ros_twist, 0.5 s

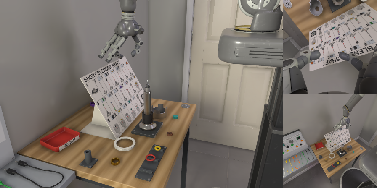R 588 -98 1086, 10 -6 -99, 49 87 -1, 51, tips 0 -39 161, 30 125 157, 0 36 163, -30 125 157. Base. Camera 140 885 1326, 33 -86 -38, -94 -35 -1

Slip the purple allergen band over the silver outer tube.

twist: {linear: {x: 0.072, y: -0.040, z: 0.001}, angular: {x: 0.00, y: -0.04, z: 1.04}}
gripper: {position: 0.052}
thumb: {thumb_x: 0.000, thumb_y: 0.000, thumb_z: 0.000}
index: {index_x: 0.000, index_y: 0.000, index_z: 0.000}
middle: {middle_x: 0.000, middle_y: 0.000, middle_z: 0.000}
ring: {ring_x: 0.000, ring_y: 0.000, ring_z: 0.000}
cmd_vel: {linear: {x: 0.000, y: 0.000}, angular: {z: 0.000}}
